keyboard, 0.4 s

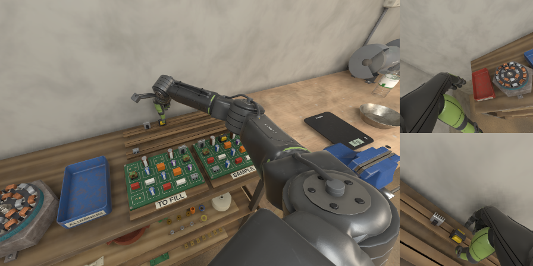R -174 497 635, 2 100 0, -41 1 91, 29, tips 15 17 124, 15 77 125, 6 44 74, -10 41 66, -22 39 59. L -568 216 0, 0 100 0, 66 0 -75, 96, tips 15 12 123, 21 -106 124, 4 -106 125, -13 -107 122, -28 -104 102. Base. Head -42 43. Camera 545, 0 69 73, 100 0 0

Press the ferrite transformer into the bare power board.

R> a2 f3 w2 e1
